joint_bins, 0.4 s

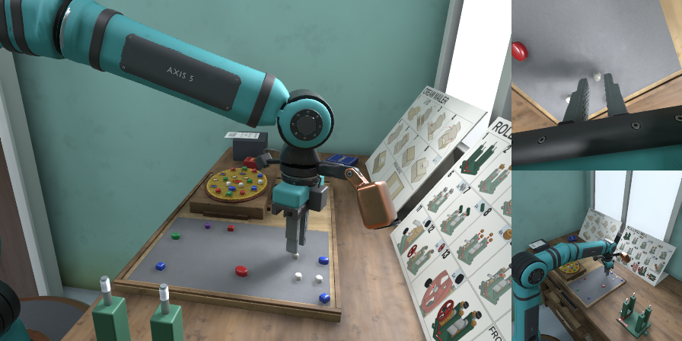R joints -29 8 102 0 70 29, 641 320 49, 0 0 -100, 0 100 0, 21. Camera 858 -190 389, -48 80 -35, 86 52 1

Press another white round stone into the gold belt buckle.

128 129 131 128 124 128 49
